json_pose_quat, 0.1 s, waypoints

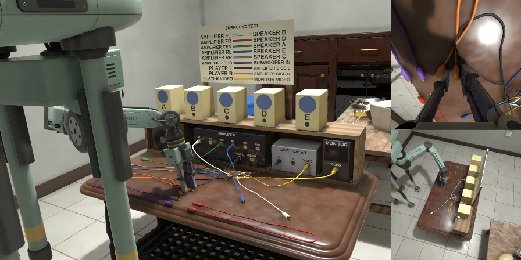R 620 -1 22, -5 -21 -98, 98 -22 0, 23. Base. Camera -380 -588 562, 85 45 -28, 45 -89 -8
{"arm": {"position": [0.620, -0.001, 0.022], "rotation": [0.070, 0.776, 0.621, -0.085], "gripper": 0.023}, "base": [0.000, 0.000, 0.000]}

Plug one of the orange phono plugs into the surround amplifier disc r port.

{"arm": {"position": [0.622, 0.009, 0.021], "rotation": [0.071, 0.773, 0.625, -0.085]}, "base": [0.000, 0.001, 0.000]}
